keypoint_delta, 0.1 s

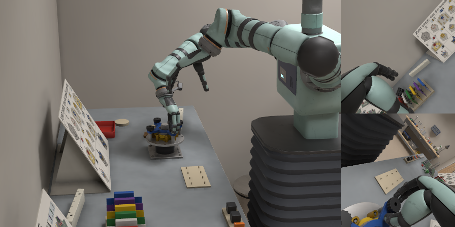R 11 742 1903, 0 100 0, 35 0 -94, 34, tips 13 16 105, 17 63 105, 3 62 105. L 48 455 1464, 0 100 0, 99 0 11, 81, tips 13 10 103, 18 -89 104, 3 -90 105. Base. Camera 859, 0 34 94, 100 0 0

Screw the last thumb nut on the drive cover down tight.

R500500499476500489524501511t500501500i500500500m500499500 L499500499 B500500500
